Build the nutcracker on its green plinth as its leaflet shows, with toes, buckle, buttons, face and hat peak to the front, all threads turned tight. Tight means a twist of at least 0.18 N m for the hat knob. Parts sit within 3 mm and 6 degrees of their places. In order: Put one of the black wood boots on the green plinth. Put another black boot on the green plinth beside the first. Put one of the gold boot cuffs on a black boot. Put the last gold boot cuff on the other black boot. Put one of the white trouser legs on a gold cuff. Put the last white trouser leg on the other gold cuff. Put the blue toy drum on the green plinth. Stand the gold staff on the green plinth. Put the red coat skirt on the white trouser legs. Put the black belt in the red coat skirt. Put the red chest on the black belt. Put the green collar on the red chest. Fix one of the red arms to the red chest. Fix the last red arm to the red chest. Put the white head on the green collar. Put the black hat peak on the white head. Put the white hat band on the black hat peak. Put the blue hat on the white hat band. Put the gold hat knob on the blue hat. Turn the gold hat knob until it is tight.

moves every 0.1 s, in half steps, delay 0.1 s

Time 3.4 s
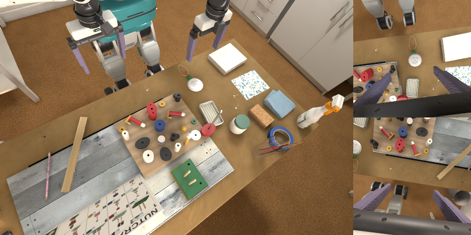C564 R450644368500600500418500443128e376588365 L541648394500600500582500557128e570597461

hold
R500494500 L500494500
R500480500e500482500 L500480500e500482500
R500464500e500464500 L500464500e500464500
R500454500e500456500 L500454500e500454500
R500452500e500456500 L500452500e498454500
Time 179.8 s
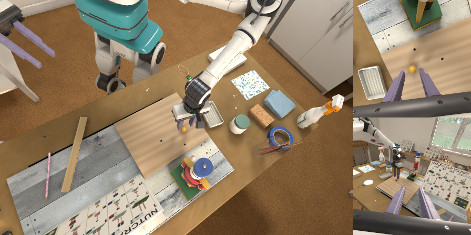C564 R417621348580540455451499413040e326564436 L528689330500600500406500466044e570586381

L500502500
L500518500
L500538500
L500544500
L498536500500502500494
L500520500
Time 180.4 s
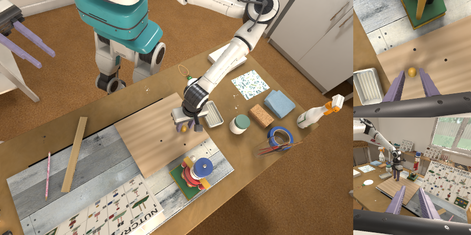C564 R417621348580540455451499413040e326564436 L528697330500600500406500466044e569590379

L500508500500500500500
hold
L500500500500500500494
hold
L500498500500500500494
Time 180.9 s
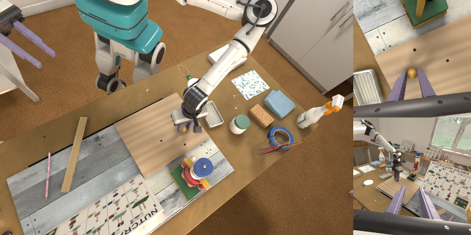C564 R417621348580540455451499413040e326564436 L528699330500600500406500466032e569591379

hold
L500500500500500500494
hold
L500498500500500500494
L500480500500498500500
L501454496500494500500
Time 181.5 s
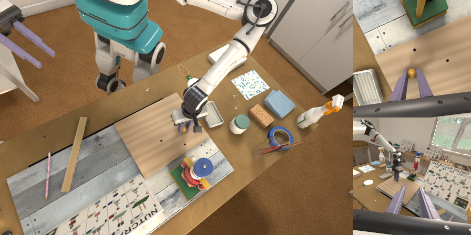C564 R417621348580540455451499413040e326564436 L528698330500600500406500466025e569591379

L500424484500482500500
L500400470500468500500
L500388458502456500500
L501386450502448500500
L502388444502442500500
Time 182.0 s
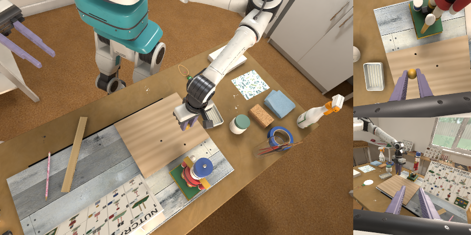C564 R417621348580540455451499413040e326564436 L528677324500600499416500446025e570585382

L503392440500438500500
L501396437500436500500
L503400438500438498500e459574431
L503422448500448498500
L500442460500462498500
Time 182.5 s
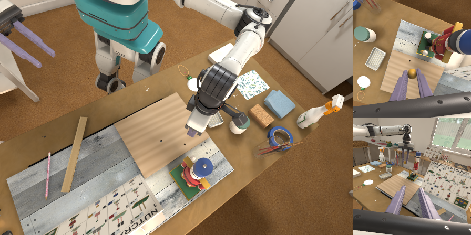C564 R417621348580540455451499413040e326564436 L529647308499600500458500409025e565598372

L499456467500470498500e468502459
L499456467500472498500e476474468
L501454466500472500500e482458473
Re500500500 L501454464500470500500e479452477
Re500500500 L501452462498470500500e475452476
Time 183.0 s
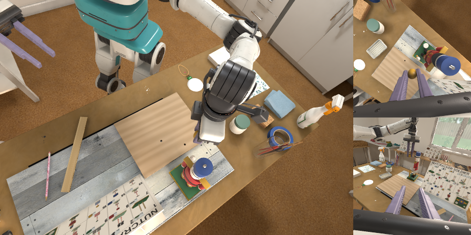C564 R417621348580540455451499413040e326564436 L529633298500600501488501401025e556597360

L502450460498470500500e469452473
L501446454498470500500e460448470
L503440440498466498500e437438459
L504444432498464498500e421440458
L501468437496470497500
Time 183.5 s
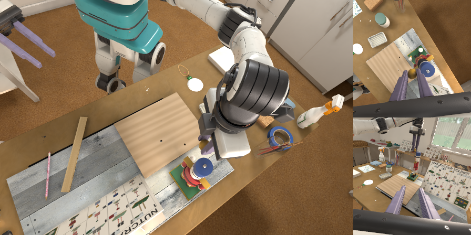C564 R417622348580540455451499413040e326564436 L530619286499600501518501402025e545583352

L501498452496480497500
L502522470498486498500
L500528486500492500500
L501518494
hold
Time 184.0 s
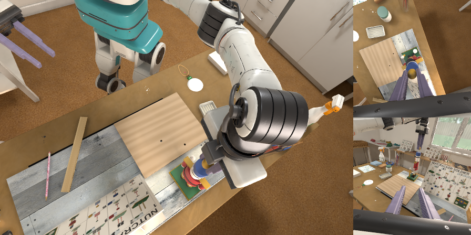C564 R417621348580540455451499413040e326564436 L530618275500600500536500407025e532577345

hold
L500506502
L500512502
L500512500
L500510500
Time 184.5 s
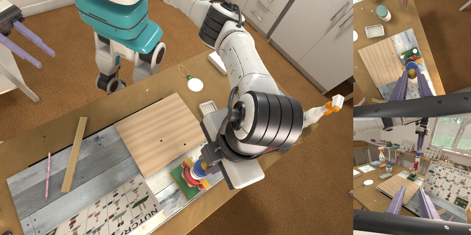C564 R417621348580540455451499413040e326564436 L530620275500600500536500407025e533578345

L500510500
L500510500
L500508500
L500506500500506500500
L500504500500548500500
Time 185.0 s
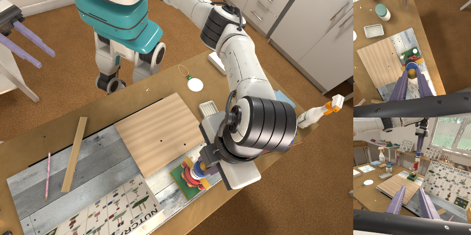C564 R417621348580540455451499413040e326564436 L530622275500600500536500407025e534580346

L500504500500594500500
L502504498500614500500
L502504498500616500500
L500504500500618500500
L500504500500618500500
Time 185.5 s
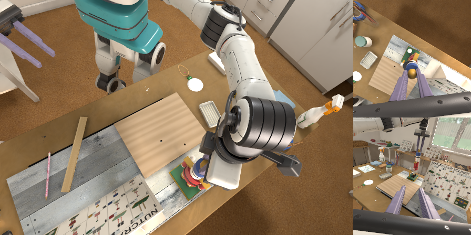C564 R417621348580540455451499413040e326564436 L530623275500600500459500409025e534580346

L502504500500618500500
L502504500500618500500
L502504500500618500500
L502504500500618500500
L502504500500618500500
